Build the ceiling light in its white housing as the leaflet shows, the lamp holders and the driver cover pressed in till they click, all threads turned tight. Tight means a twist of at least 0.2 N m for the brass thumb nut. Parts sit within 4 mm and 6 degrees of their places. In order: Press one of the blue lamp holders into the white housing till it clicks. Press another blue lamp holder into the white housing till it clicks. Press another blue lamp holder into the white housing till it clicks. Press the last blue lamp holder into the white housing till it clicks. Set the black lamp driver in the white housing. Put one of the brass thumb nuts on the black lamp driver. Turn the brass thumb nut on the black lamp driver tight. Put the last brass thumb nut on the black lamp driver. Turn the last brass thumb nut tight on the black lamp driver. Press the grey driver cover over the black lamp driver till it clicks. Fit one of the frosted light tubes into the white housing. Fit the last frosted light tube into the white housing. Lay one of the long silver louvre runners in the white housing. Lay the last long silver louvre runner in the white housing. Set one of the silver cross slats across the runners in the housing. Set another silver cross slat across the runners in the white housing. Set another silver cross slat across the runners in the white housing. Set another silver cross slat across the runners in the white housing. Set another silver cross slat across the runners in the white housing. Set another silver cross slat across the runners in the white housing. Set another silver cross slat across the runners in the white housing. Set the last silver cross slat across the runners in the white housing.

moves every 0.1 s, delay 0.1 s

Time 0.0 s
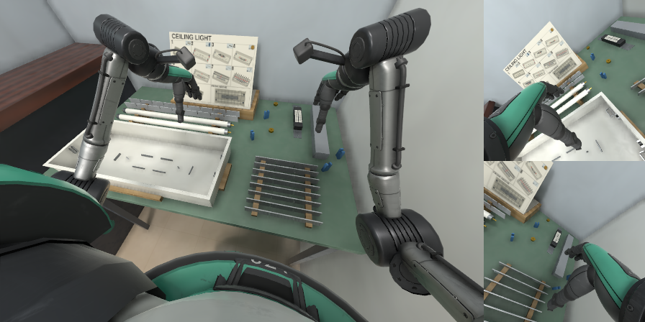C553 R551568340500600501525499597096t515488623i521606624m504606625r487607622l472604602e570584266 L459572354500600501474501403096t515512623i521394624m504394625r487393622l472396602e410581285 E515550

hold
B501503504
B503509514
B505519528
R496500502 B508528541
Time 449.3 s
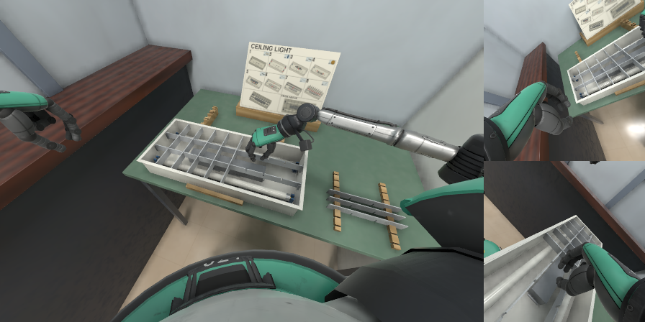C553 R520613339489599501401489496015t515531624i524561625m506562625r490540566l479539560e611554285 L404563310500600500486500401018t515470624i524437625m506436625r490460566l479460559e378559217 E488551

R552496477500482500500
R552497477500481499500
R552498476500481499500
R551499476500481499500
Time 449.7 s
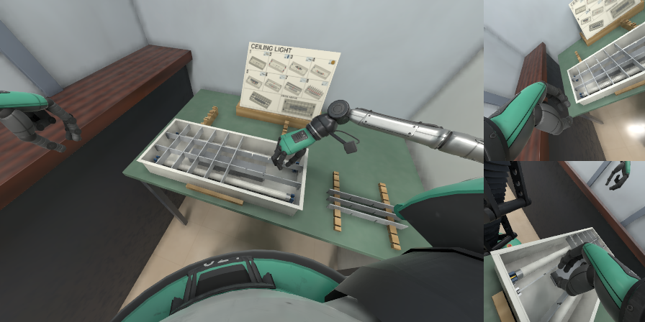C553 R542612329490600500405490470015t515531624i524561625m506562625r490540566l479539560e619546275 L404563310500600500486500401018t515470624i524437625m506436625r490460566l479460559e378559217 E488551

R551501476500481499500
R551502477501481499500
R551502478501481499500
R550503479500480498500
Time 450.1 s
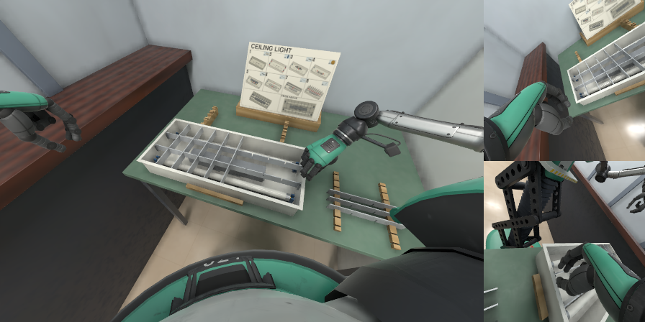C553 R563612320491600499416492446015t515531624i524561625m506562625r490540566l479539560e623538267 L404563310500600500486500401018t515470624i524437625m506436625r490460566l479460559e378559217 E488551

R549504480500480498500
R547505480500480498500
R546506481499480498500
R546508482499480498500
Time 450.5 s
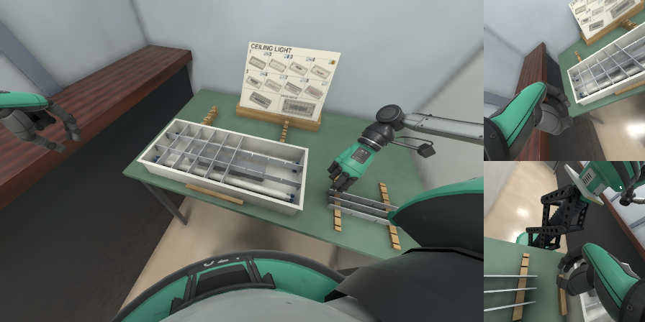C553 R583614312494600498435495425015t515531624i524561625m506562625r490540566l479539560e625533263 L404563310500600500486500401018t515470624i524437625m506436625r490460566l479460559e378559217 E488551

R544513482498481499500
R541520482498482499500
R537530483498484499500
R532538485498487499500
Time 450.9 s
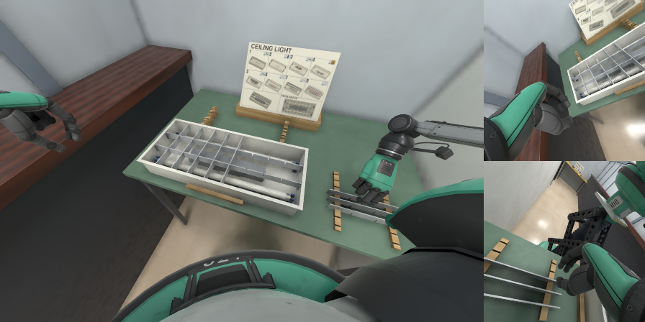C553 R601620305496600495456494410015t515531624i524561625m506562625r490540566l479539560e625533262 L404563310500600500486500401018t515470624i524437625m506436625r490460566l479460559e378559217 E488551

R525540487498490499500
R519537490499492499500
R511530493
R504522496500498500500
